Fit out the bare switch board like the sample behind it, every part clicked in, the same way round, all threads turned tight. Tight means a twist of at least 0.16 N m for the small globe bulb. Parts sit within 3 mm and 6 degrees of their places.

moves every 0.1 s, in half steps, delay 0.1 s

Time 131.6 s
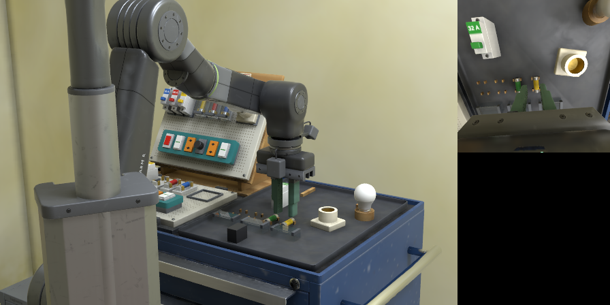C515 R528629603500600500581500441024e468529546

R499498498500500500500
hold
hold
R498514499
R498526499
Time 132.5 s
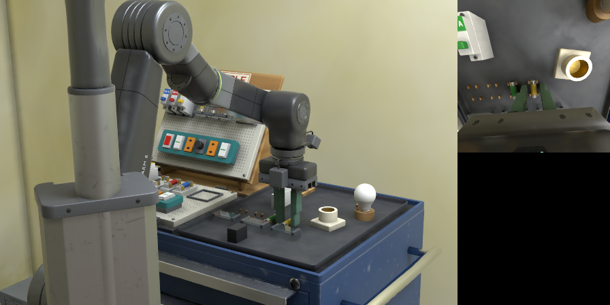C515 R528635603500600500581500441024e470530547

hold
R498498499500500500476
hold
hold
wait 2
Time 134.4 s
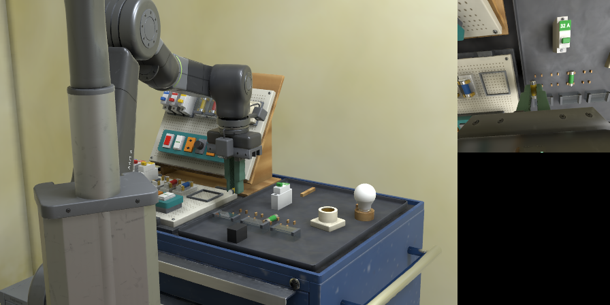C515 R499623625500600499581500441010e457529551

R414490565
R414490565
R412492564
R412492564
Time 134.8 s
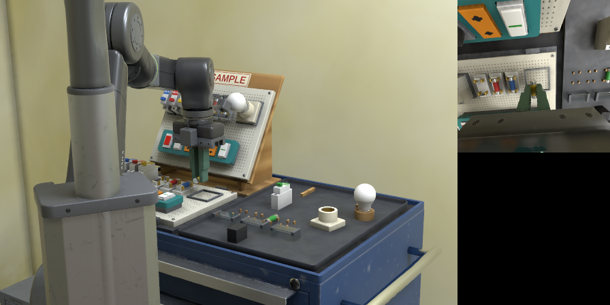C515 R480621640500600499581500441010e451531557

R416490563
R428496555
R441502543
R462514527
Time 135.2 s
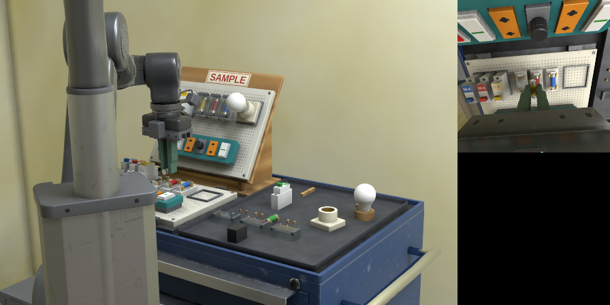C515 R463621654500600499581500441010e444536566

R478520512
R491514505
hold
hold
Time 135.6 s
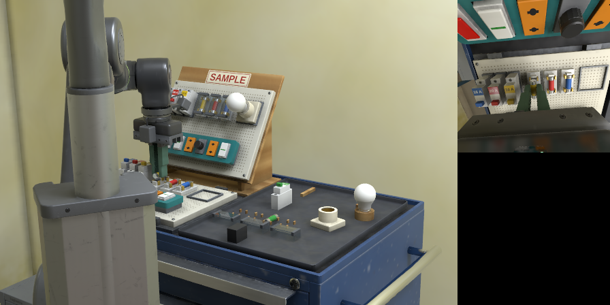C515 R459624657500600500581500441010e442538570

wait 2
R499500496
R499504496
R499510496
R499514496
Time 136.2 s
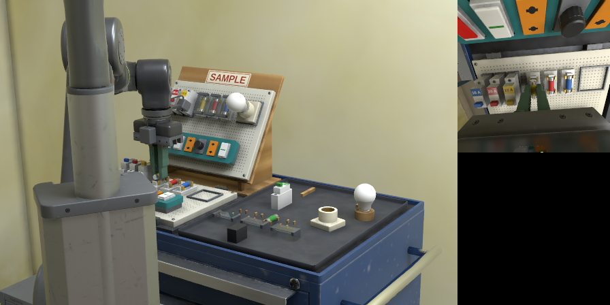C515 R459624657500600500581500441010e442538570

R499516498
R499520498
R499528498
R499534498
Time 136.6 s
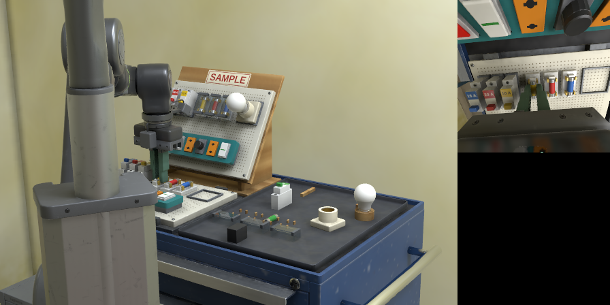C515 R459627656500600500581500441011e442539570

R498530499
R498528499
R498512499
R499496498
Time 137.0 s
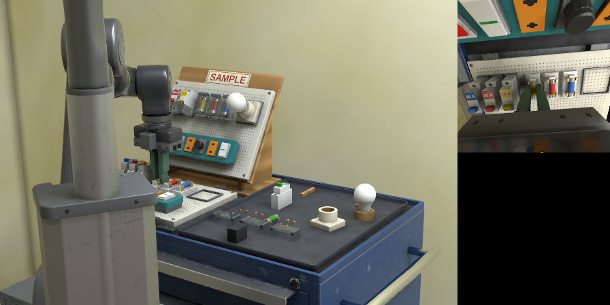C515 R459628656500600501581500441010e442539571

R499494498
hold
hold
R499492498500500500514
hold
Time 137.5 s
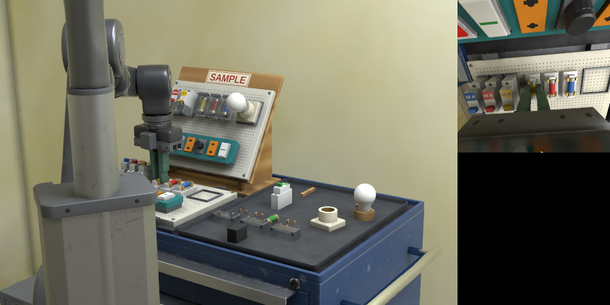C515 R459627656500600500581500441010e442539571

hold
R499496496
R497492497
R497476497
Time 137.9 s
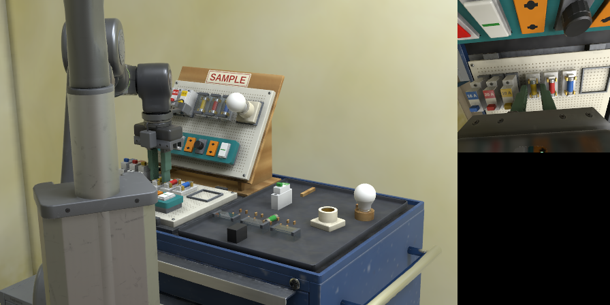C515 R459627656500600500581500441024e442539570

R499472498
hold
hold
hold
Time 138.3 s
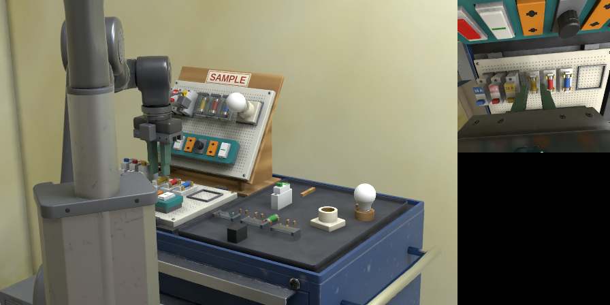C515 R459623657500600500581500441024e442538569

R516486477502500499539
R537476455
R554482433
R566498422
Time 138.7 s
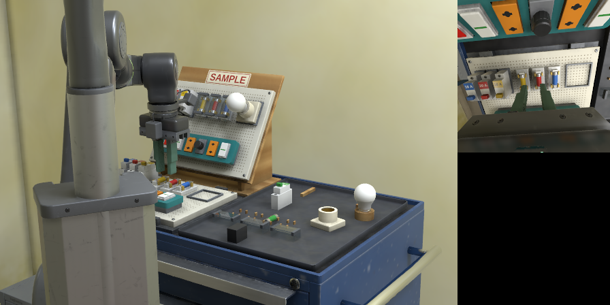C515 R464620650500600501581500441028e443535565

R571504418
R572506416
R572506416
R570504416
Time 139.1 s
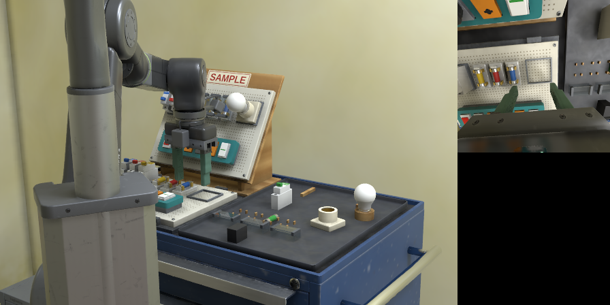C515 R481621632500600501581501441063e449529553

R570504416
R572506416
R572506416
R569506419
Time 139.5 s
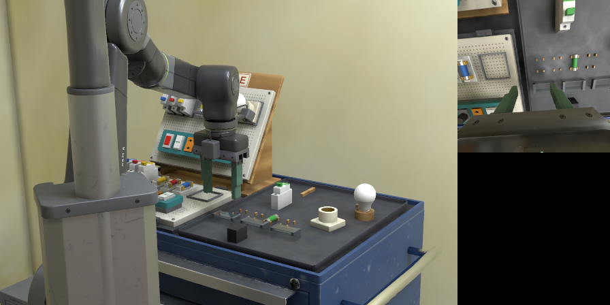C515 R497623614500600501581501441063e453525543

R558508430
R547512444
R533516462
R518520476
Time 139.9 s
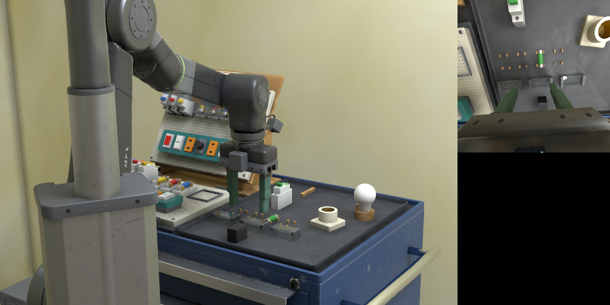C515 R510625600500600501581501441063e457523537

R508514490
hold
hold
hold
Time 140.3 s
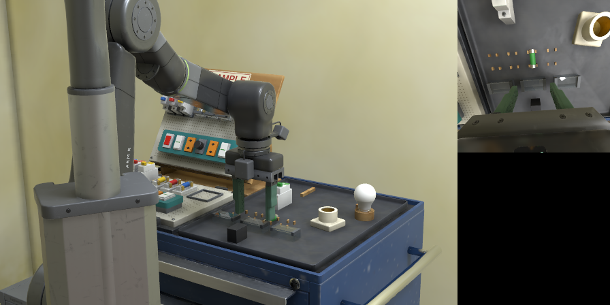C515 R511628598500600500581500441063e458524537

R498516499
R498530499
R498528501
R498520501
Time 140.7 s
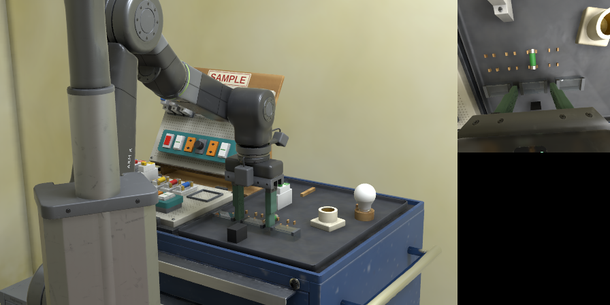C515 R511632598500600500581500441063e459524538

R498510499
hold
hold
hold
R499498498500500500460
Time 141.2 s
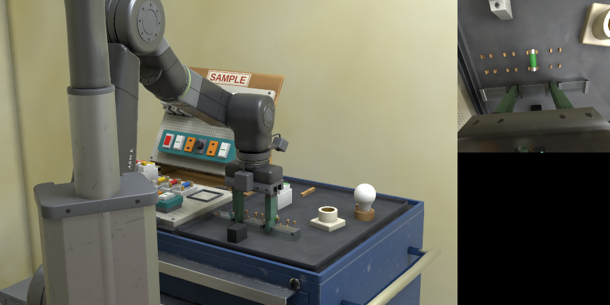C515 R511634598500600500581500441063e460525540

R499498498500500500460
R498500499500500500460
R498500499500500500460
R498500499500500500490
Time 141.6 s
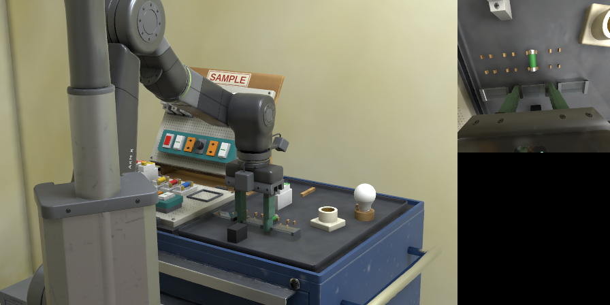C515 R511634598500600500581500441053e460525540

R498500499500500500490
R498494501500500500490
R493468504500504500500
R488442509500512500500
R479438522500522500500
R470450535500532500500
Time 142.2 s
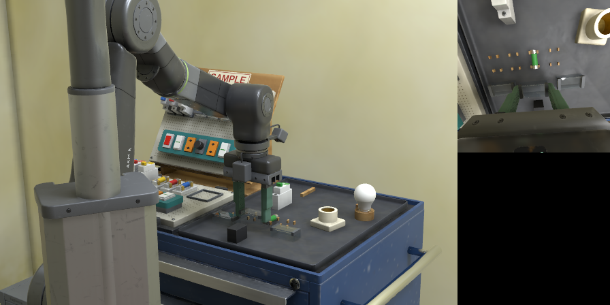C515 R510627599500600500578500437053e458524537

R467466540500538500500
R467476540500538500500
R467484540500538500500
R465488539501538502500
